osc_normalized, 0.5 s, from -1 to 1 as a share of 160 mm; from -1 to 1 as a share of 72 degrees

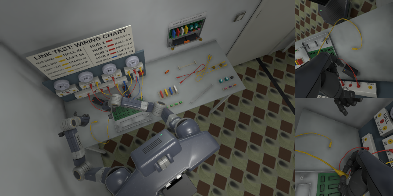R 538 67 163, -12 -12 -98, 70 69 -17, 0, tips 18 34 106, 19 55 108, 6 45 63, -10 43 56, -22 42 50. L 593 257 253, 80 -10 -59, 58 34 74, 47, tips 16 -5 125, 15 -90 125, 6 -43 74, -10 -40 66, -21 -39 60. Base. Camera 34 44 1474, 31 -18 -93, -57 -82 -3

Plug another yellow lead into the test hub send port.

[0.094, -0.335, 0.257, 0.012, 0.012, 0.044, 0.99, 0.000, 0.000, 0.000, 0.000, 0.000, 0.000, 0.000, 0.000, 0.000, 0.000, 0.000, 0.000, 0.000, 0.000, 0.000, -0.387, -0.556, 0.265, -0.010, -0.225, -0.121, 0.62, 0.000, -0.097, 0.001, 0.000, 0.113, 0.001, 0.000, 0.000, 0.000, 0.000, 0.000, 0.000, 0.000, 0.000, 0.000, 0.000, 0.000, 0.000]
